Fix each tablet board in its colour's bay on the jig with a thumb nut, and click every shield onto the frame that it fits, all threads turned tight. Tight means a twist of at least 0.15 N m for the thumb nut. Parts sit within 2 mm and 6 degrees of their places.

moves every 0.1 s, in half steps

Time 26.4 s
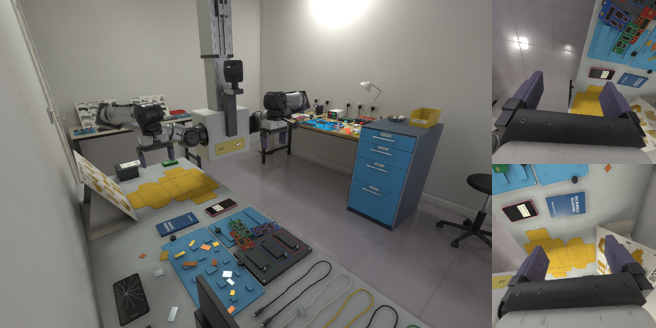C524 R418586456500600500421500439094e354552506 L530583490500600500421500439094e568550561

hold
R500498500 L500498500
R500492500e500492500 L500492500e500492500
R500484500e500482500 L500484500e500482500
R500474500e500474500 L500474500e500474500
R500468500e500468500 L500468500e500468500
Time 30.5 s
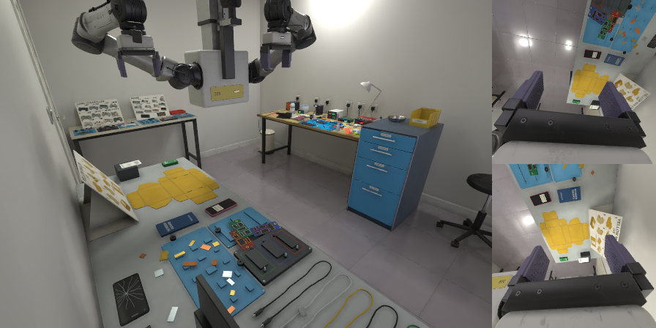C524 R418509456500600500421500439094e354475506 L530506490500600500421500439094e569473561

hold
hold
hold
hold
hold
B503500500
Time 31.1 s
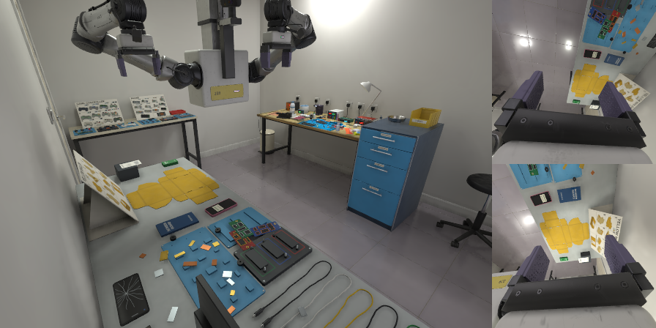C524 R418508456500600500421500439094e354474506 L530506490500600500421500439094e568473561

B510500500
B519500500
B529500499
B538500499
B546500499
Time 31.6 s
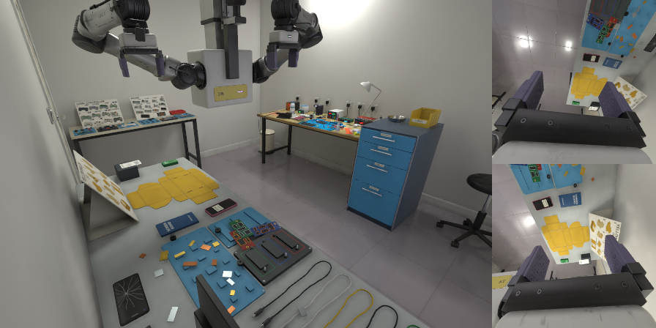C524 R424508448500600500421500439094e361474497 L537506482500600500421500439094e575473552

B553500499
B560500499
B565501499
B568501499
B570500498
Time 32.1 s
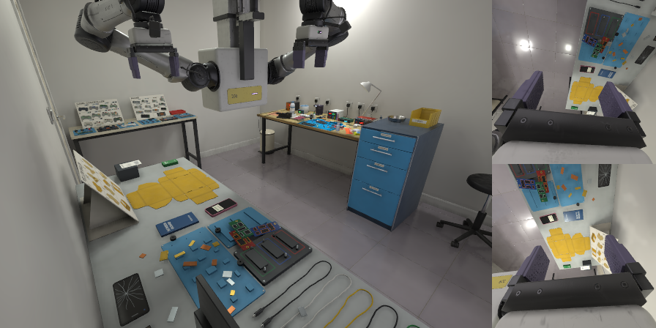C524 R443508423500600500420500439094e380474473 L556506456500600500420500440094e594473527

B572500498
B572501498
B571501499
B568500499
B565500499
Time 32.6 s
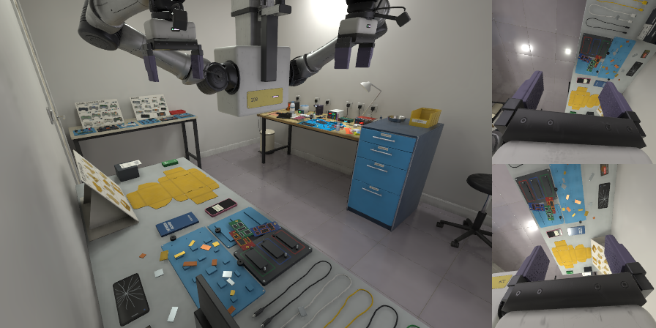C524 R465508393500600500420500440094e402474444 L578506426500600500420500440094e617473497

B560501499
B553501499
B546501499
B539501499
B531500499
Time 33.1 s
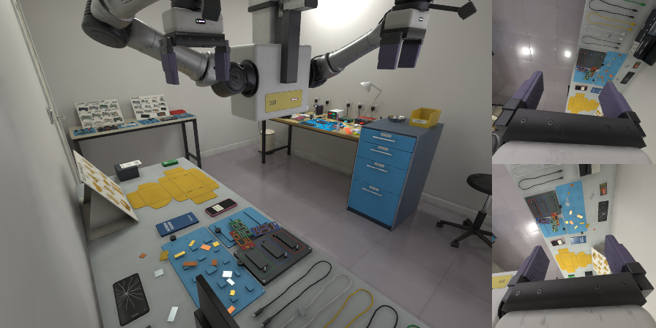C524 R481508372500600500420500440094e418474423 L594506405500600500420500440094e633473475

B522500500
B512500500
hold
hold
hold
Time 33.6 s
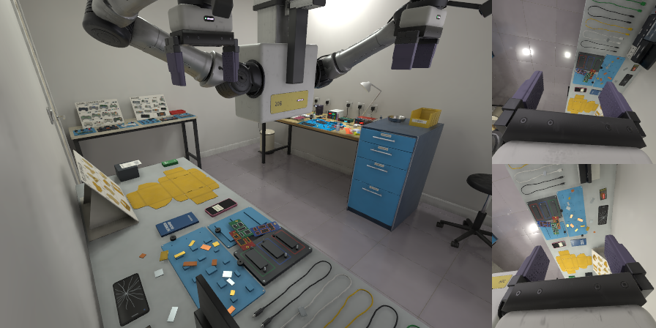C524 R484508367500600500420500440094e422474418 L597506400500600500420500440094e637473470

hold
hold
hold
E493503
E471512
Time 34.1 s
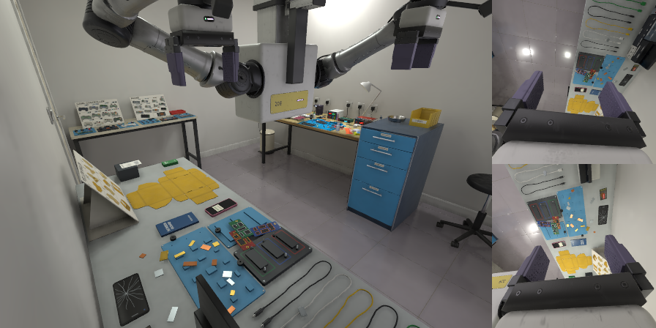C524 R484508367500600500420500440094e422474418 L597506400500600500420500440094e637473470

E439526
E406540
E384550
E378553
E392547
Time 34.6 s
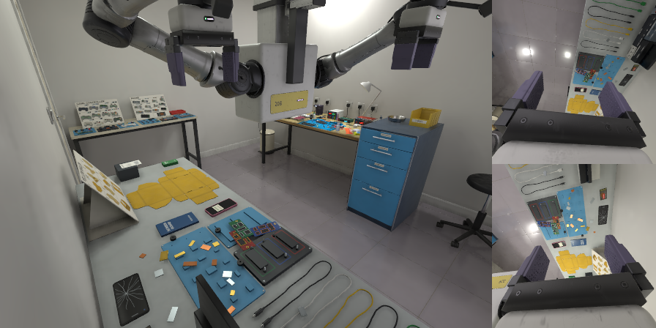C524 R484508367500600500420500440094e422474418 L597506400500600500420500440094e637473470

E422534
hold
hold
hold
hold
hold
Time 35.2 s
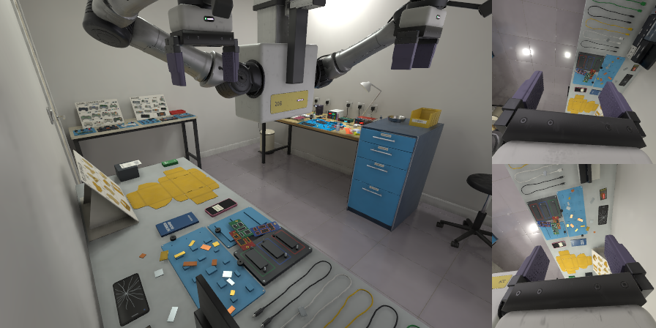C524 R484508367500600500420500440094e422474418 L597506400500600500420500440094e637473470

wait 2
R500502500
R500510497
R497522494501498501500
R497540491503496506500e500522483
R496558487503494509500e499534476
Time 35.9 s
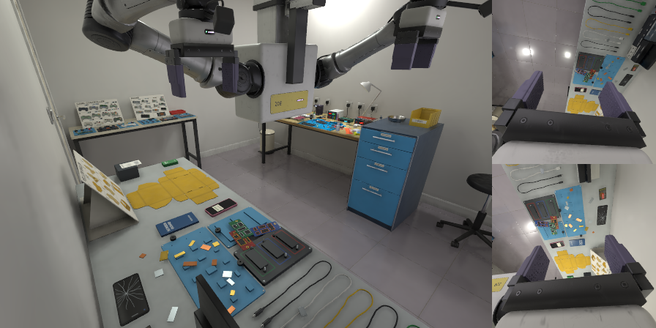C524 R484514366497600501421499439094e421477416 L597506400500600500420500440094e637473470

R496576487503490509500e498546472
R495590489505488509500e498556469
R496606490507488510500e498568466
R496620496505486511500e499576467
R497632503505482511500e499588470
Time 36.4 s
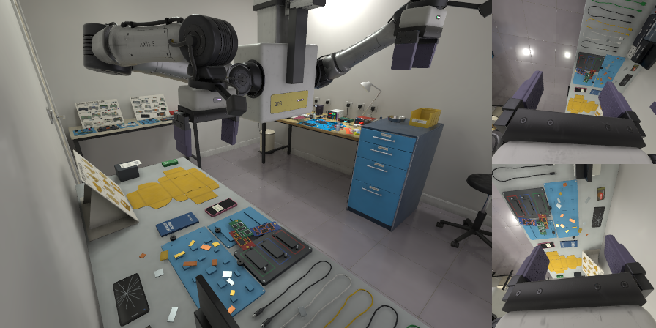C524 R483541364488599505429495430094e421493408 L598506400500600500420500440094e637473470

R498642513505480511500e496602476
R500650523507478510500e499610482
R504654535505478509500
R506656550506476506500
R510654565506476503500e500620517
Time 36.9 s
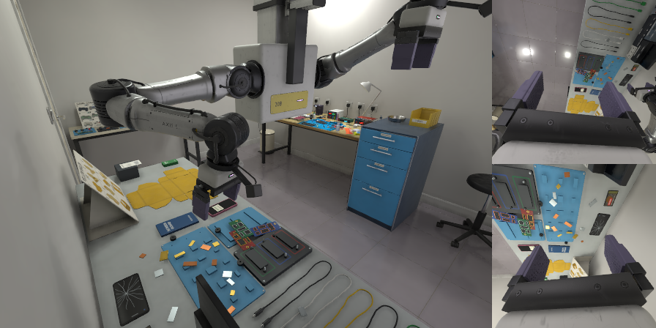C524 R484581372479598507445494417094e421522405 L597506400500600500420500440094e637473470

R514648578504476501500e501622530
R518640591504476499500e502624542
R523630602503476497500e502620557
R525616609503480494500e503614569
R527600615502482493500e503606581
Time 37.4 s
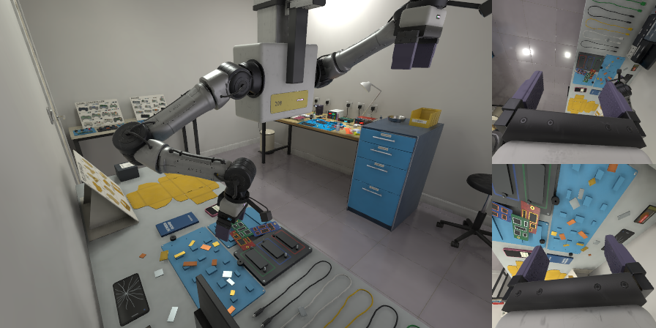C524 R489615398480598506463498407094e421554417 L597506400500600500420500440094e637472470

R530588618502484490500e504598591
R533572618500486489500e507586596
R535556614499490487500e509574602
R535540608497494489500e511564603
R533528601497496489500e512552602
